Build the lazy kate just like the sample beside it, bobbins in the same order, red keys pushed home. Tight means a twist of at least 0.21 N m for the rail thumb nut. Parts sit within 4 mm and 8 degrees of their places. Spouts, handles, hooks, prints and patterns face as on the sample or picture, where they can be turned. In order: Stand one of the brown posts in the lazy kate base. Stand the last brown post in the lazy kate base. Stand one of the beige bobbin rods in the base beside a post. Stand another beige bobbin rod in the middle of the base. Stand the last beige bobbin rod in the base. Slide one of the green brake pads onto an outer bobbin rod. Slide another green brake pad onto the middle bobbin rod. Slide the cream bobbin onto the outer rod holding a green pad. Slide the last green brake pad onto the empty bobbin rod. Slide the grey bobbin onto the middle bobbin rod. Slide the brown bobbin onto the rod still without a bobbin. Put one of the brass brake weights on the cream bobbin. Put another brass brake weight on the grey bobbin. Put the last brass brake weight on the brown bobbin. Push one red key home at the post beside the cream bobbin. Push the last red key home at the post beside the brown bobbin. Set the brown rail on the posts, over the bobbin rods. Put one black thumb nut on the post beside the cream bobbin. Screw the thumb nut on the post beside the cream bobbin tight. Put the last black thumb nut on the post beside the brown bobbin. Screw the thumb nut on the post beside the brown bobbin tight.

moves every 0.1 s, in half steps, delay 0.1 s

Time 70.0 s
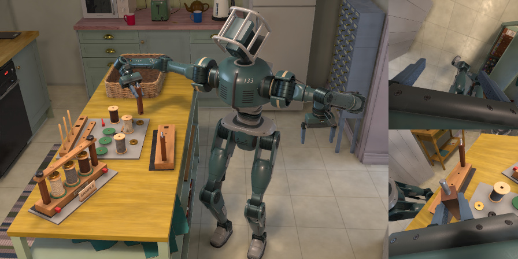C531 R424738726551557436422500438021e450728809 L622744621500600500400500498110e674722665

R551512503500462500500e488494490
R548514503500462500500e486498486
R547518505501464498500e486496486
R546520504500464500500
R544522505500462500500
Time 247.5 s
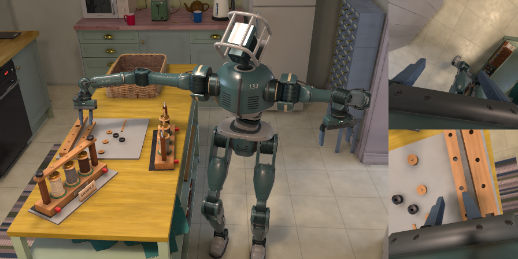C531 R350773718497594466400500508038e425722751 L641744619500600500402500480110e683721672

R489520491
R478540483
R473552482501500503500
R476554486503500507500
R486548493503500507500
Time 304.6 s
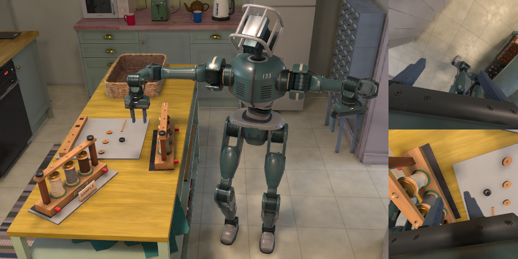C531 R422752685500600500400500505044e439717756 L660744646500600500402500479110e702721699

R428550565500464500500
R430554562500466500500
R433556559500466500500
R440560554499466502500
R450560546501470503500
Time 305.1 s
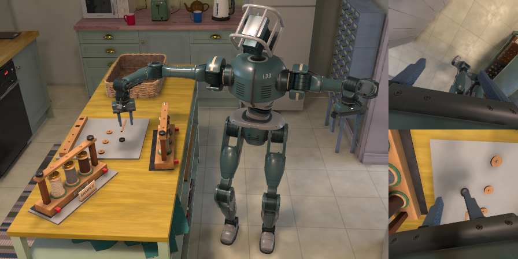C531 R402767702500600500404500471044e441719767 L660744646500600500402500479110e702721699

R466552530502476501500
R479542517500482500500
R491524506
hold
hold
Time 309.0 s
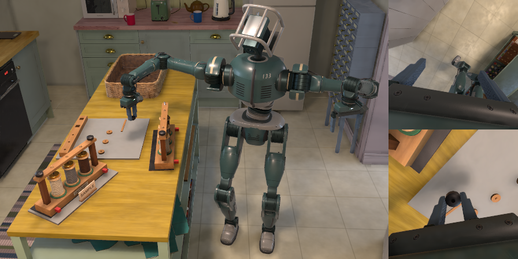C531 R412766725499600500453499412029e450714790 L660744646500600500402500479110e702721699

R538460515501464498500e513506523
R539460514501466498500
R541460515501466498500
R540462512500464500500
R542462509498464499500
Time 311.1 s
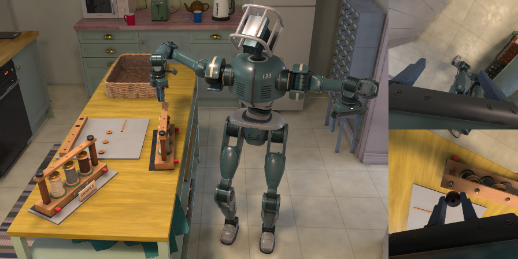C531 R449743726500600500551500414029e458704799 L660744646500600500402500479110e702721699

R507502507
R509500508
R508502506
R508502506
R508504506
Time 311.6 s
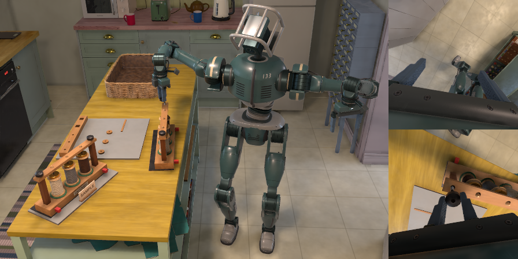C531 R451744728500600499551500414029e460703801 L660744646500600500402500479110e702721699

R508504506
R507506504
R505508503
R503510502
R502510501
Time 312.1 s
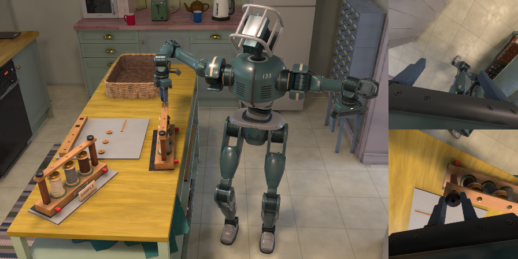C531 R453746729500600499551500414029e461703803 L660744646500600500402500479110e702721699

R500510500
R500512500
R500512500
R500510500
hold
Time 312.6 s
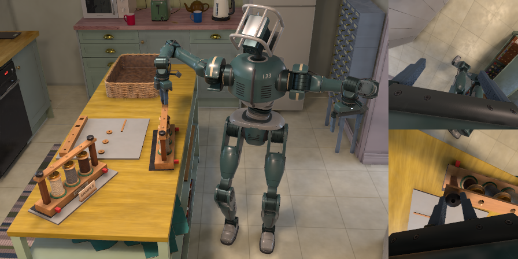C531 R453749729500600499551500414029e462703804 L660744646500600500402500479110e702721699

R500500500
hold
hold
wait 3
R500500500500544500500
R500500500500588500500
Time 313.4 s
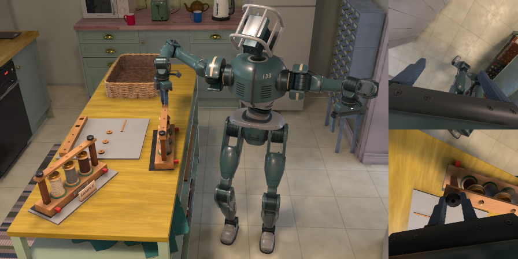C531 R453749729500600499551500414029e462703804 L660744646500600500402500479110e702721699

R500500500500602500500
R500500500500604500500
R500500500500604500500
R500500500500604500500e507482500
R500500500500604500500
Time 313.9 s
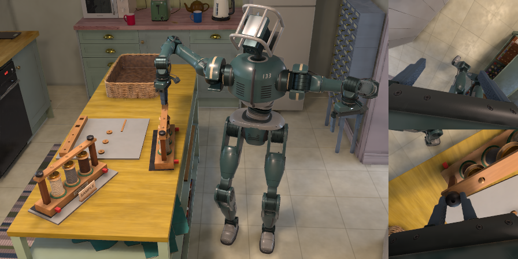C531 R453749729500600500462500407029e464696804 L660744646500600500402500479110e702721699

R500500500500602500500
R500500500498604499500
R500500500498604499500
R500500500500604500500
R500500500500606500500
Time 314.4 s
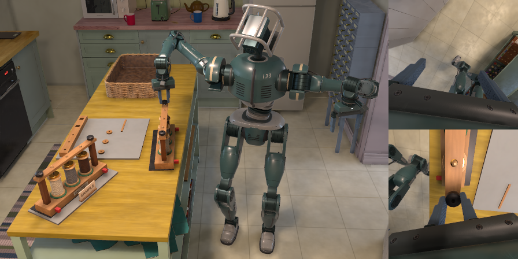C531 R453749729500600499400500491029e468687803 L660744646500600500402500479110e702721699

R500500500498604499500
R500500500498604499500
R498500499501602498500e507482493
R498500499501602498500e501496498
R500500500500604500500e499504502
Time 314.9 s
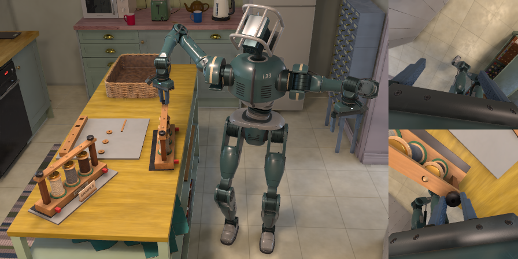C531 R453749729500600499431500572029e472681801 L660744646500600500402500479110e702721699

R500500500500606500500e501502503
R500500500500604500500e499502502
R500500500500604500500e503496499
R500500500500604500500e503496499
R500500500500606500500e499502502
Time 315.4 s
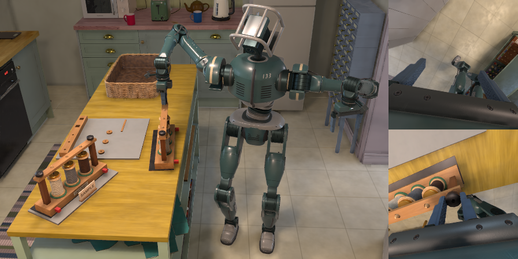C531 R453749729500600499532501595029e472680801 L660744646500600500402500479110e702721699

R500500500500606500500e500498500
R500500500500600500510
R500500500500576500509
R500500500500542500500
R500500500500480500500
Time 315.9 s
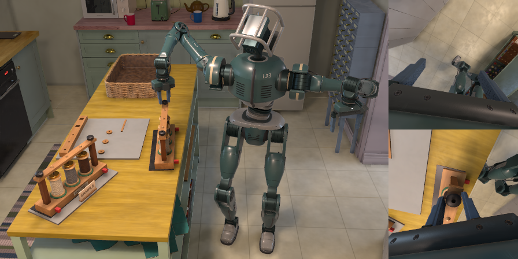C531 R453749729500600499591501541038e473677800 L660744646500600500402500479110e702721699

R498500499500420500500e481538514
R498500499498396499500
R500500500499392502500
R500500500499392502500
R500500500500392500500
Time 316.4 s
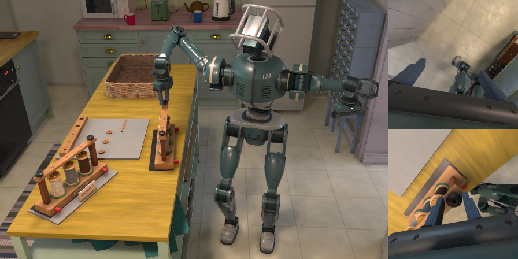C531 R453749729500600499548501588038e470685802 L660744646500600500402500479110e702721699

R500502500500392500500
R500502500500392500500
R500500500499392502500e485536505
R500498500499392502500
R502500501500392500500
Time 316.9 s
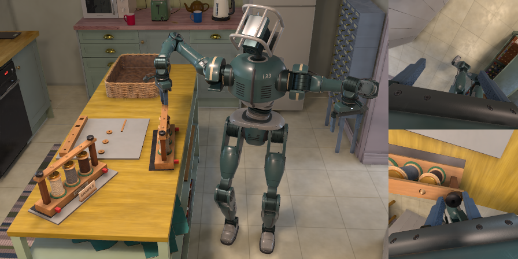C531 R453749729500600499448501586038e466694804 L660744646500600500402500479110e702721699

R500500500502392501500
R500500500499392502500
R500500500500392500500
R500500500500392500500e488528497
R500500500500394500500
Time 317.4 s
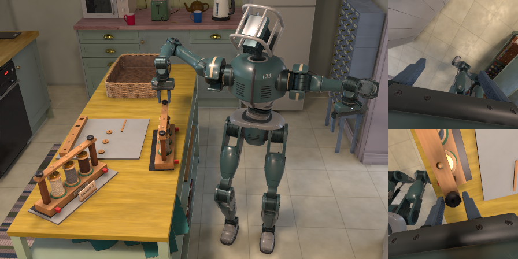C531 R453749729500600499401500489038e462702804 L660744646500600500402500479110e702721699

R500500500499392502500
R500500500500392500500
R500500500500390500500
R500500500500392500500
R500500500500394500500e492520497
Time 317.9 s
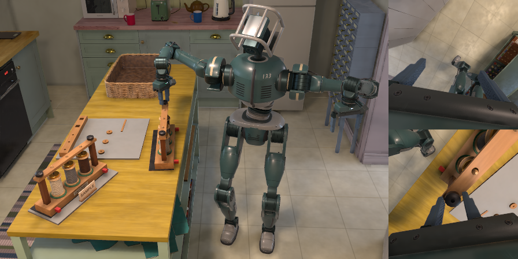C531 R453749729500600499459499409038e461707803 L660744646500600500402500479110e702721699

R500500500499392502500
R498500499499392502500
R500500500502392501500
R500500500502392501500e493516496
R500500500500396500482
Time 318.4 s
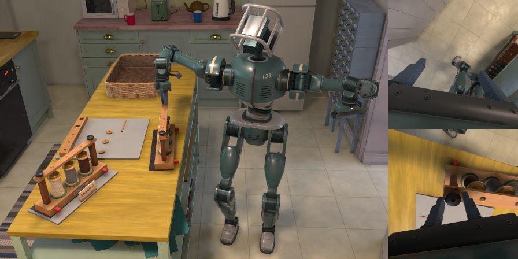C531 R453749729499600500558500418038e459711802 L660744646500600500402500479110e702721699

R500500500500422500500
R500500500500450500500
R500500500500474500500
hold
hold
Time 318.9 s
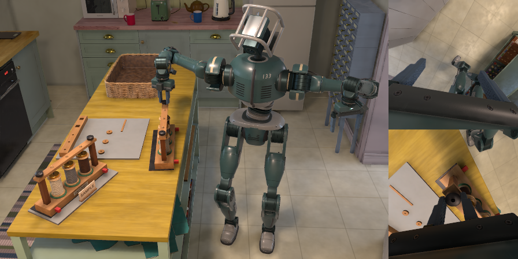C531 R453749729500600499591500459031e459712802 L660744646500600500402500479110e702721699

R500500500500546500500
R500502500500592500500
R500502500500606500500e510470507
R500500500500606500500
R500500500500608500500
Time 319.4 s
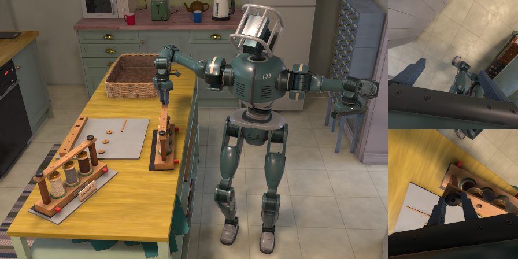C531 R453749729499600499548500412031e460707803 L660744646500600500402500479110e702721699

R500500500498608499500
R500500500498606499500
R500500500500606500500e505488503
R500500500500608500500
R500500500498602499500
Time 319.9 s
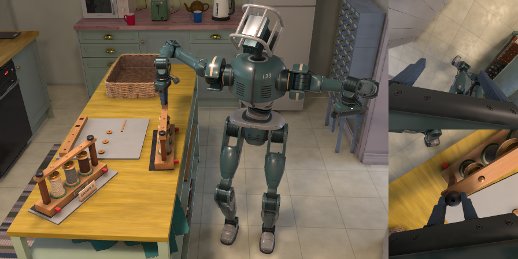C531 R453749729499600500459500409031e462703803 L660744646500600500402500479110e702721699

R500500500498578499500
R501500498500550500500
R501500498500538500500
R500500500500536500500
R500500500498536499500
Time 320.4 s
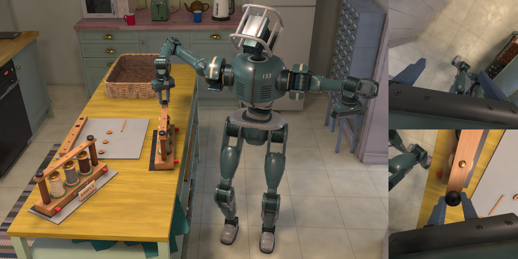C531 R453749729500600500411500454031e463699804 L660744646500600500402500479110e702721699

R500500500498540499500
R500500500500564500500e504490501
R501502498500592500500
R499502497500606500500
R498502499500608500500e510480499
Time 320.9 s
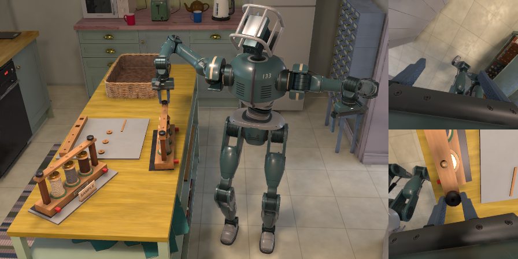C531 R453749729500600499402500519031e465693803 L660744646500600500402500479110e702721699

R500502500500606500500e507488500
R500502500500608500500
R498502499500608500500
R498502499500608500500e513470494
R500502500500606500500
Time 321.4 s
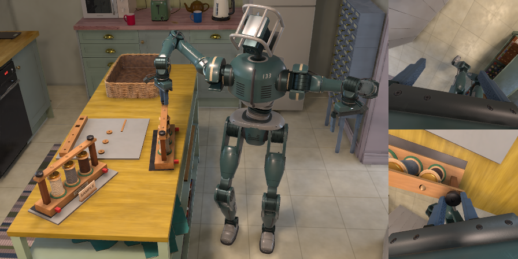C531 R453749729500600499466501594031e468687803 L660744646500600500402500479110e702721699

R500502500500606500500
R500502500500608500500
R500502500500608500500e512478496
R499502502500608500500e501502503
R497502501500600500510e500498500
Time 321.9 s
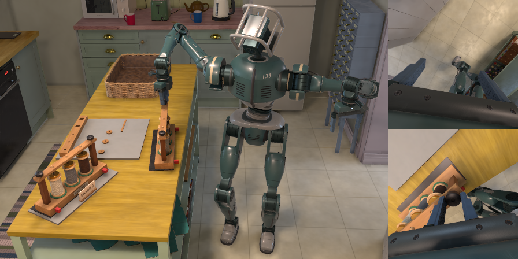C531 R453749729499600499555501584031e472680801 L660744646500600500402500479110e702721699

R500502500500568500507
R500500500500532500500
R500498500500516500500
R500500500500512500500
R500500500500512500500
